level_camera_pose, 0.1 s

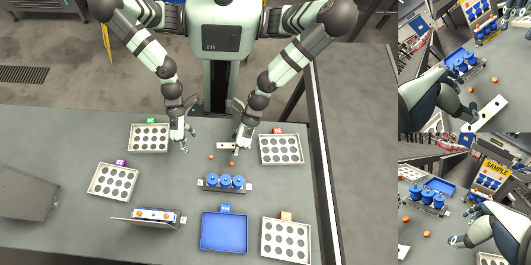R -66 761 328, 40 90 -15, -34 -1 -94, 36, tips 13 6 104, 13 72 105, 6 37 62, -9 33 55. L 90 808 335, -31 95 4, 9 -1 100, 32, tips 13 -9 94, 13 -70 95, 6 -37 62, -9 -34 55. Base. Camera 1771, -4 90 43, 100 4 0
R484690332540590485466499406036t500500500i500500500m500500500r500500500 L523702334469595504509499600032t500500500i500500500m500500500r500500500 B500500500

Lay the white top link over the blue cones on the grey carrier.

Rt499500500 L526710340472596502503499600034t500502499i500499499m500500501r500500501
